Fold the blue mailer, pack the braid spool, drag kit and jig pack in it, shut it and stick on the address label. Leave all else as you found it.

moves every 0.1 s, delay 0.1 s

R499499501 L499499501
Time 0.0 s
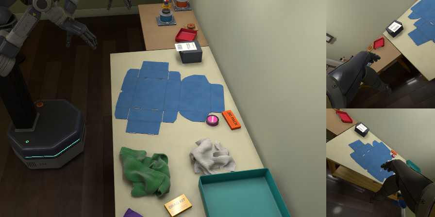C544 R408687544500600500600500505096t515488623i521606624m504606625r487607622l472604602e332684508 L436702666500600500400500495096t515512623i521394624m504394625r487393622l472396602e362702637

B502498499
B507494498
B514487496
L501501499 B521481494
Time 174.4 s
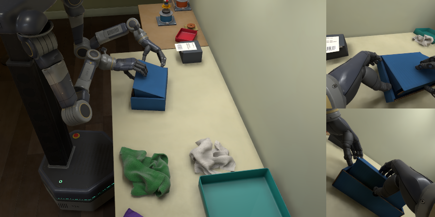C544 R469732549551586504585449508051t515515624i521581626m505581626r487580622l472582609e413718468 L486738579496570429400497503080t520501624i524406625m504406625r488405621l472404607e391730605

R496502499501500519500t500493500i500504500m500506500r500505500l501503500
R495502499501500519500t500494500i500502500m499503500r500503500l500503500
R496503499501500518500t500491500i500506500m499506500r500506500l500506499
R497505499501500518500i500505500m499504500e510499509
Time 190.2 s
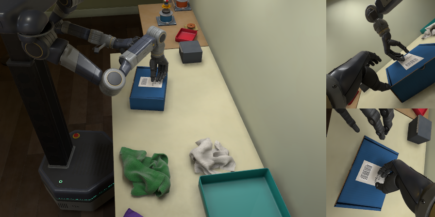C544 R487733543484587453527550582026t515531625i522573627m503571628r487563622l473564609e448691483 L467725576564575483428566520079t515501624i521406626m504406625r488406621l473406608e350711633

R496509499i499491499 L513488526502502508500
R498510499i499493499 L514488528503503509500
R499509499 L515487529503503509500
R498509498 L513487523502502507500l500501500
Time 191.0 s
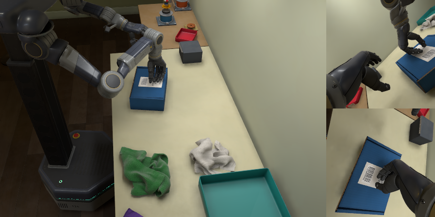C544 R485736544485587454528549583012t515531625i521558625m504558624r487562622l473564609e447693482 L475717593547587484418550528080t515501624i521406626m504406625r488405622l472405607e373697663

R484492500m500503501 Ll499499500
R482500501i501500500m500499499 L498499500500500500500
R488508500i500499500
R495511499i500499500m500498499
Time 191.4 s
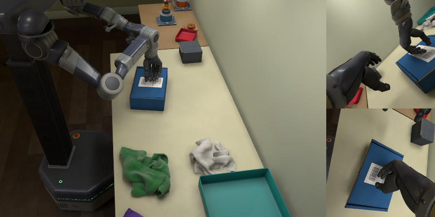C544 R479734544484587453528550582017t515532625i521563625m504564626r487563622l473564609e446695481 L476717593547587484418550528080t515501624i521406626m504406625r488405622l472405607e373697663

R499510499
R499508498e500499499
hold
R497502496i500504502m500505503
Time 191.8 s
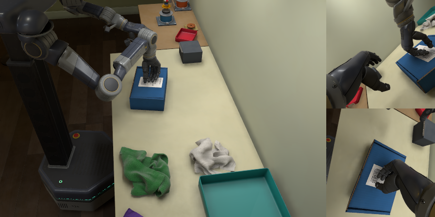C544 R478736544485587453528549583012t515532625i521558624m504558623r487562622l473564609e445695480 L475717593548586484418550528080t515501624i521406626m504406625r488405622l472405607e373696663

R495494497i500505502m500506503
R490489498i501505502m500506503
R484491500i501502500m500502500
R482500500i500499499m500499499
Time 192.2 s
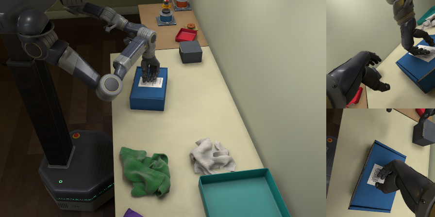C544 R476734544484587453527550582017t515532625i521563626m504563626r487563622l473564609e445695480 L476718593547587484418550528080t515501624i521406626m504406625r488405622l472405607e373697663

R488509500
R495511500
R499509499m500499500
R499507498
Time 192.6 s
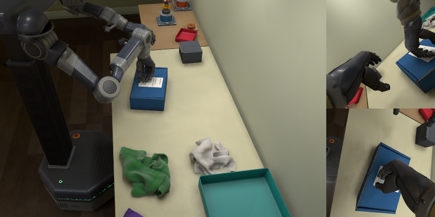C544 R472736544484587453528550582014t515532625i521561625m504561625r487563622l473564609e443698479 L475717593547587484418550528080t515501624i521406626m504406625r488405622l472405607e373696663

R499506497m500503501
Ri500504502m500505502
hold
Ri500505502m499507503
Ri501506502
Ri501507502m499508503
Ri501508502m499509503 L500499497
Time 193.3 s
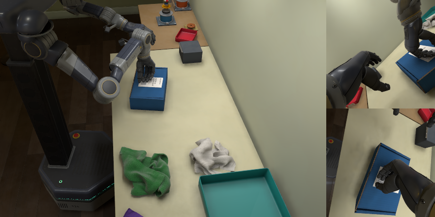C544 R472736545485587454528549583012t515532625i521558625m504558624r487563622l473564609e443698479 L475717593547586484418550528080t515501624i521406626m504406625r488405622l472405607e373697663

Ri501509502
Rm499510503
Ri501510502
Rm500510504
R499505497i501510503m500511504
R499497497i501511503
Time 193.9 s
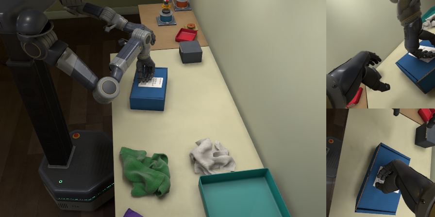C544 R472736545485587454528549583013t515532625i521559625m504559624r487563622l473564609e443698479 L475717593548586484418550528080t515501624i521406626m504406625r488405622l472405607e374697663

R499487497t500497500i501514502m499514503r500503500l500503500
R500481493500502500500t500489500i501521500m499518501r500509500l500510500
R501478485502504499500t500481500i500518498m500517498r500516500l499516500
R501478473504507498500t500475500i499517499m500517498r500522500l500524499e492498476
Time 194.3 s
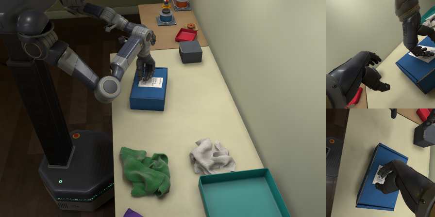C544 R472732543484587453528549582031t515528625i522574627m503574628r487566622l473568609e444696478 L476717593547587484418550528080t515501624i521406626m504406625r488405622l472405607e374697663

R502480462506509497500t500477499i499514499m501515498r501518501l500522497e484502468
R503481455507511496500t500485499i499508499r500515500e478506465
R504481453508512496500i500504500r500509499e474507467
R504481453507511496500t500498500i500501500m500501500
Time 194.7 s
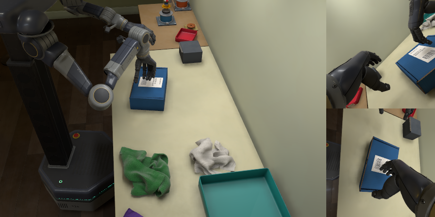C544 R473723529483591463541541581077t515501624i521594625m504593625r488589623l473595607e437697466 L476717593547587484418550528080t515501624i521406626m504406625r488405622l472405607e374697663

R503481454507511496500
R502484460506510497500r500501500
R502487468505508497500
R501492481503505498500
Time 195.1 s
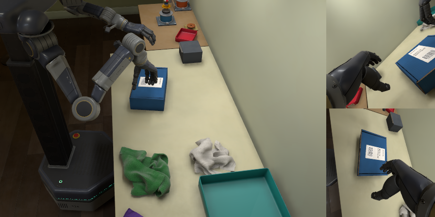C544 R475715510483596477557529577080t515499624i521594625m504594625r487595621l473596607e426700455 L476717593547587484418550528080t515501624i521406626m504406625r488405622l472405607e374697663

hold
hold
hold
R499500500
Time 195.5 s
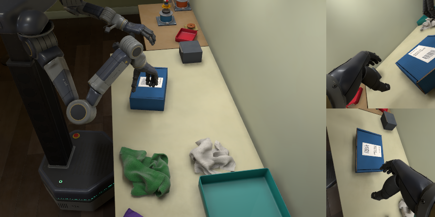C544 R475713505484597480560526575080t515499624i521594625m504594625r487595621l473596607e423701453 L476717592547587484418550528080t515501624i521406626m504406625r488405622l472405607e374697663

hold
hold
hold
hold
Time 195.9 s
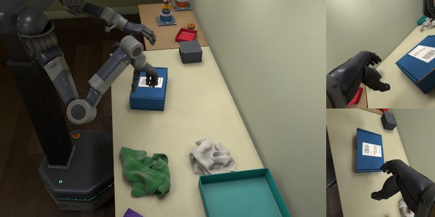C544 R475713505484597480560526575080t515499624i521594625m504594625r487595621l473596607e423701453 L476717592547587484418550528080t515501624i521406626m504406625r488405622l472405607e374697663

hold
hold
hold
hold
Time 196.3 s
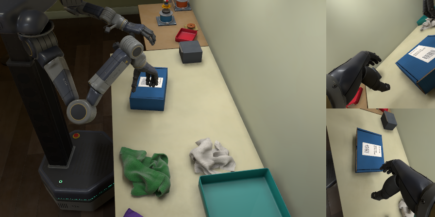C544 R475713505484597480560526575080t515499624i521594625m504594625r487595621l473596607e423701453 L476717593547587484418550528080t515501624i521406626m504406625r488405622l472405607e374697663

done
